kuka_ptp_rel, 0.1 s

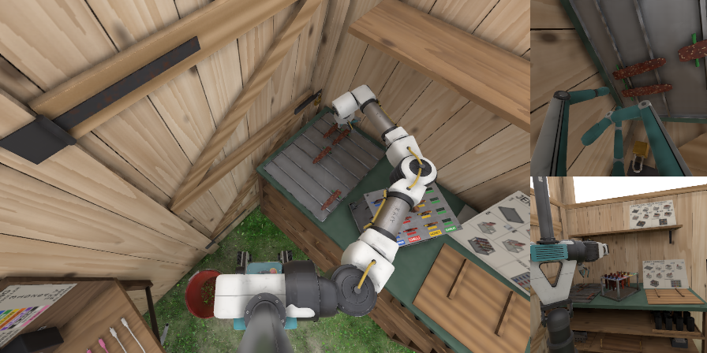R joints 92 44 -97 62 -114 70 124, 767 -415 103, 38 -33 -86, 23 94 -26, 52, tips 0 -27 199, -38 -22 122, -23 13 199. Torso joints 390. Base. Camera 54 -11 1033, 41 0 -91, -1 -100 -1

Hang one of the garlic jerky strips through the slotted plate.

PTP_REL {A1 -1.41, A2 -2.78, A3 0.45, A4 -4.99, A5 0.19, A6 -0.91, A7 -0.43}
GRIP(52.0)
